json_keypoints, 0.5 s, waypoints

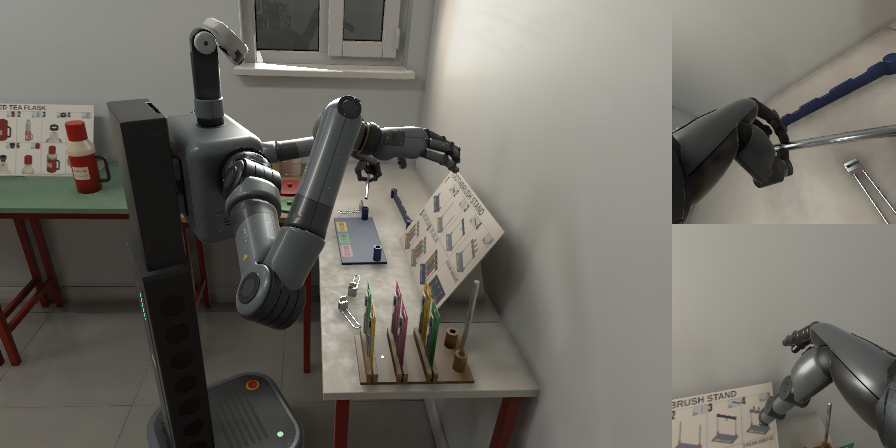R 393 -375 442, 75 11 -65, 45 -80 39, 96, tips 17 -13 122, 29 106 123, 6 107 125, -18 107 121. L 712 269 90, 4 -1 -100, -97 24 -4, 0, tips 16 -33 107, 25 -54 110, 6 -45 64, -14 -42 57. Base. Camera -259 -1067 772, 47 75 -47, 86 -51 3
{"right": {"points": [302.6, -387.7, 520.2, 366.5, -328.4, 419.4, 418.7, -421.8, 464.2], "thumb": [16.8, -12.7, 121.9], "index": [29.1, 106.0, 123.5], "middle": [5.6, 107.0, 124.6], "ring": [-18.0, 106.8, 121.1]}, "left": {"points": [706.6, 269.8, 210.1, 702.2, 271.4, 89.8, 721.6, 266.5, 90.7], "thumb": [16.5, -33.0, 107.1], "index": [24.5, -53.8, 109.6], "middle": [5.6, -45.0, 63.7], "ring": [-13.5, -42.4, 56.5]}, "base": [0.0, 0.0, 0.000]}

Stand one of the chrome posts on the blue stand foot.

{"right": {"points": [302.5, -387.5, 520.3, 366.3, -328.2, 419.4, 418.5, -421.6, 464.3]}, "left": {"points": [684.5, 238.2, 259.4, 694.5, 261.4, 141.6, 713.7, 254.5, 143.7], "thumb": [18.3, -38.8, 104.7], "index": [24.1, -48.0, 106.0], "middle": [5.6, -44.5, 64.0], "ring": [-13.4, -42.3, 56.7]}}
